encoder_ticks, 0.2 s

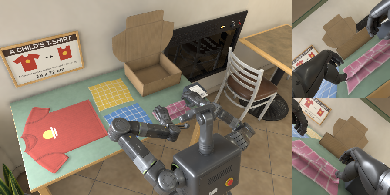R joints 40 52 -8 143 -151 69 -141, 530 -227 55, 62 12 -78, 76 15 63, 34, tips 15 23 124, 21 71 125, 4 71 125, -13 72 122, -28 73 109. L joints 124 17 -106 133 19 -96 110, 515 -32 47, 63 -14 -76, -74 17 -65, 34, tips 15 -22 124, 21 -71 126, 4 -71 125, -12 -72 121, -27 -74 110. Torso joints 91. Base. Camera -236 574 1157, 59 -38 -71, -51 -86 4
2499,2635,1961,3680,327,2834,441,34,15,23,124,21,71,125,4,71,125,-13,72,122,-28,73,109,3462,2243,842,3561,2260,957,3301,34,15,-22,124,21,-71,126,4,-71,125,-12,-72,121,-27,-74,110,91,0,0,2048

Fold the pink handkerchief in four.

2609,2646,1923,3658,415,2924,443,38,15,20,124,21,72,125,4,74,125,-13,73,122,-28,76,109,3481,2265,894,3547,2359,997,3260,37,15,-21,124,21,-73,126,4,-73,125,-12,-74,121,-27,-76,110,91,0,0,2048
